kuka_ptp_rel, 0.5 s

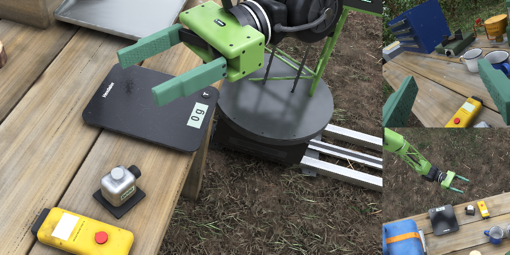R joints 3 37 116 -138 62 -9, 949 -188 1096, 77 -63 -11, -64 -75 -16, 78. Torso joints 600. Camera 1288 -51 1433, -64 -13 -76, -30 95 8

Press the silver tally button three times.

PTP_REL {A1 0.90, A2 -0.79, A3 -2.57, A4 9.88, A5 -18.03, A6 -10.59}
GRIP(0.4)
